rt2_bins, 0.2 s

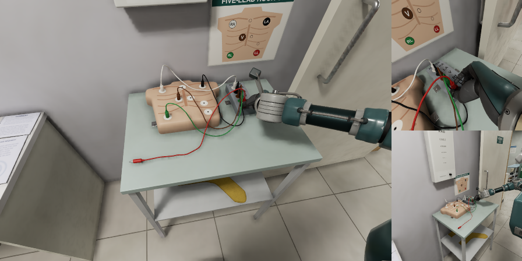R 621 -298 56, 59 35 -73, 47 -88 -4, 8, tips 15 30 124, 15 63 125, 6 44 73, -10 40 65, -22 40 57. Base. Head -10 50. Camera 129 -18 528, 63 -11 -77, -17 -99 0

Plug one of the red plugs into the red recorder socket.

0 128 128 128 128 128 128 234 128 128 128 128 127 128 128 128 128 128 128 129 128 128 129 128 128 128 128 128
